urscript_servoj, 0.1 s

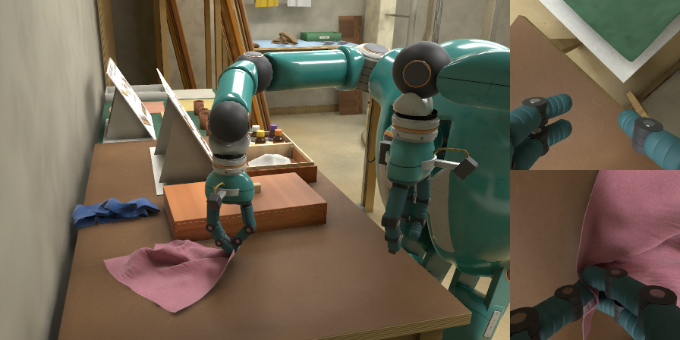R joints 103 33 -82 70 94 -83 103, 555 -39 55, 0 -1 -100, 71 -71 1, 0, tips 0 -7 146, 12 -2 146, -12 5 147. L joints 97 80 -67 114 -76 93 82, 428 253 172, 0 0 -100, 91 42 0, 37, tips 0 27 145, 12 -26 147, -12 -26 147. Torso joints 456. Base. Camera 928 692 502, -47 -81 -34, -86 50 0
servoj([1.7959, 0.5815, -1.4305, 1.2286, 1.6463, -1.4511, 1.8041]) # right
rq_move(255) # right
set_thumb([0.000, -0.007, 0.146]) # right
set_index([0.012, -0.002, 0.146]) # right
set_middle([-0.012, 0.005, 0.147]) # right
servoj([1.7011, 1.3986, -1.1613, 1.9976, -1.3324, 1.6206, 1.4373]) # left
rq_move(181) # left
set_thumb([0.000, 0.027, 0.145]) # left
set_index([0.012, -0.026, 0.147]) # left
set_middle([-0.012, -0.026, 0.147]) # left
set_torso([0.456])
set_base([0.000, 0.000, 0.0000])

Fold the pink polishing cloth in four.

servoj([1.7959, 0.5814, -1.4264, 1.3142, 1.6366, -1.4484, 1.8907]) # right
set_thumb([0.000, 0.020, 0.129]) # right
set_index([0.012, -0.020, 0.134]) # right
set_middle([-0.012, -0.017, 0.135]) # right
rq_move(182) # left
set_base([0.000, 0.000, -0.0002])
